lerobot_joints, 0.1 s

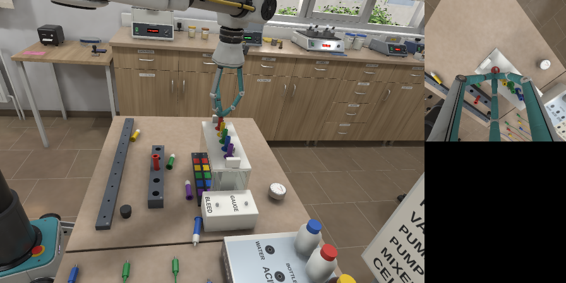R joints 85 23 -92 40 -90 83 -73, 719 -189 191, 1 0 -100, 2 -100 0, 0, tips 0 -7 199, 4 2 199, -6 2 199. Torso joints 469. Base. Camera 409 -776 526, 37 75 -55, 92 -38 10
{"j1.pos": 85.1, "j2.pos": 23.1, "j3.pos": -92.2, "j4.pos": 40.5, "j5.pos": -90.3, "j6.pos": 83.2, "j7.pos": -73.4, "grip.pos": 0, "thumb_x.pos": 0.0, "thumb_y.pos": -6.7, "thumb_z.pos": 199.4, "index_x.pos": 3.8, "index_y.pos": 2.4, "index_z.pos": 199.4, "middle_x.pos": -6.1, "middle_y.pos": 1.5, "middle_z.pos": 199.0, "t1.pos": 469.2, "forward.pos": 0.0, "left.pos": 0.0, "turn_left.pos": 0.0}

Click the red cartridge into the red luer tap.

{"j1.pos": 85.6, "j2.pos": 25.5, "j3.pos": -92.2, "j4.pos": 45.2, "j5.pos": -90.3, "j6.pos": 83.7, "j7.pos": -69.3, "grip.pos": 0, "thumb_x.pos": 0.0, "thumb_y.pos": -6.7, "thumb_z.pos": 197.9, "index_x.pos": 2.8, "index_y.pos": 1.4, "index_z.pos": 197.9, "middle_x.pos": -4.1, "middle_y.pos": 1.0, "middle_z.pos": 197.5, "t1.pos": 469.2, "forward.pos": -0.2, "left.pos": 0.0, "turn_left.pos": 0.0}
